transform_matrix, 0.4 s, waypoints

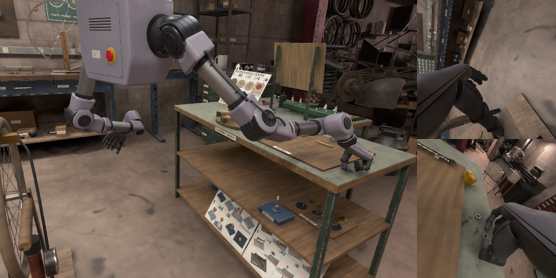R 515 -676 802, 1 -1 -100, 66 -75 2, 10, tips 16 29 108, 22 64 110, 5 44 74, -11 40 66, -27 38 60. L 189 445 667, -52 1 -85, -22 -97 12, 96, tips 15 12 123, 26 -105 124, 5 -106 125, -16 -106 122, -40 -102 103. Base. Camera -548 -803 1232, 74 58 -33, 63 -77 4
right matrix: 0.749 0.663 0.014 0.515 0.663 -0.749 -0.012 -0.676 0.002 0.018 -1.000 0.802; gripper: 0.010; thumb: 0.016 0.029 0.108; index: 0.022 0.064 0.110; middle: 0.005 0.044 0.074; ring: -0.011 0.040 0.066; little: -0.027 0.038 0.060
left matrix: 0.823 -0.220 -0.524 0.189 -0.252 -0.968 0.011 0.445 -0.509 0.123 -0.852 0.667; gripper: 0.096; thumb: 0.015 0.012 0.123; index: 0.026 -0.105 0.124; middle: 0.005 -0.106 0.125; ring: -0.016 -0.106 0.122; little: -0.040 -0.102 0.103
base: 0.000 0.000 0.000

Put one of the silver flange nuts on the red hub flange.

right matrix: 0.749 0.663 0.014 0.515 0.663 -0.749 -0.014 -0.676 0.001 0.019 -1.000 0.796; thumb: 0.016 0.031 0.108; index: 0.023 0.063 0.110; middle: 0.005 0.044 0.075; ring: -0.011 0.039 0.066; little: -0.027 0.038 0.059
left matrix: 0.823 -0.220 -0.524 0.188 -0.252 -0.968 0.011 0.445 -0.510 0.124 -0.852 0.667
